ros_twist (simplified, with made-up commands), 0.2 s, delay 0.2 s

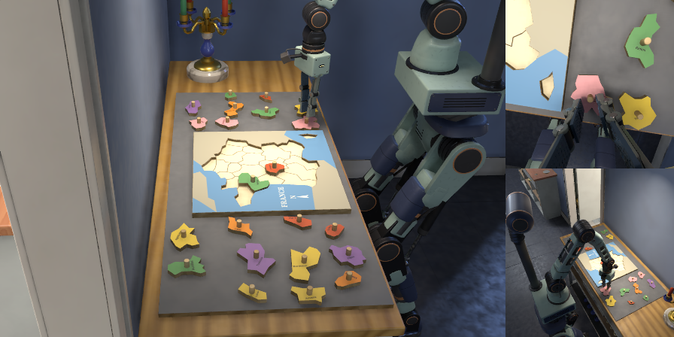R 384 -7 876, 0 1 -100, 42 -91 -1, 25. Base. Camera 692 1477 1650, -8 -83 -55, -100 8 3

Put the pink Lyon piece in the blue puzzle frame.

twist: {linear: {x: 0.000, y: 0.000, z: 0.000}, angular: {x: 0.00, y: 0.00, z: 0.00}}
gripper: {position: 0.025}
cmd_vel: {linear: {x: 0.000, y: 0.000}, angular: {z: 0.00}}
